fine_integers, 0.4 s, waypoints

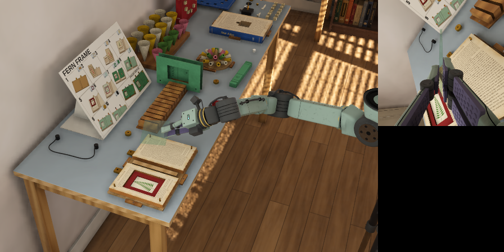R 879 237 147, 83 8 -55, -39 -62 -68, 4. Base. Camera 330 1406 1220, 29 -72 -63, -92 -38 1
87857,23669,14690,-21907,9971,-11306,384,0,0,0

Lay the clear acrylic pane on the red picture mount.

86167,31356,15245,-18907,13572,-7454,2,17,-25,-1
